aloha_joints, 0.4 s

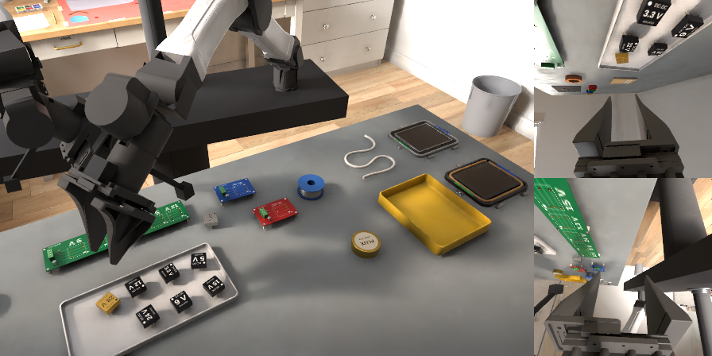R joints 14 4 125 47 45 -85, 309 -148 89, -12 69 -71, -98 -18 -1, 75. L joints 42 54 58 15 82 -6, 530 -154 104, 50 -64 -58, 80 61 1, 40. Camera 950 -59 541, -73 25 -64, 33 94 0
[0.739, 0.938, 1.005, 0.258, 1.429, -0.113, 0.53, 0.240, 0.073, 2.185, 0.815, 0.791, -1.482, 1.00]

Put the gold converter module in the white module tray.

done
